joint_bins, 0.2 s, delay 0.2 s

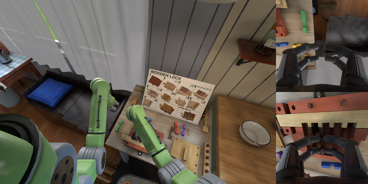R joints -43 22 -7 81 120 135 88, 404 50 850, -3 -23 -97, 13 96 -23, 5, tips 18 -10 130, 18 10 130, -18 11 130, -18 -10 130. L joints 14 -10 39 87 49 -133 -61, 487 299 960, 17 4 -98, 11 99 6, 15, tips 18 15 131, 18 -15 131, -18 -16 131, -18 15 131. Torso joints 821. Base. Camera 107 20 1661, 61 15 -78, 24 -97 0

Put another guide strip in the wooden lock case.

133 119 129 140 143 118 132 0 128 128 128 128 128 128 128 128 128 128 128 128 128 128 128 128 128 128 128 29 128 128 128 128 128 128 128 128 128 128 128 128 128 128 128 128
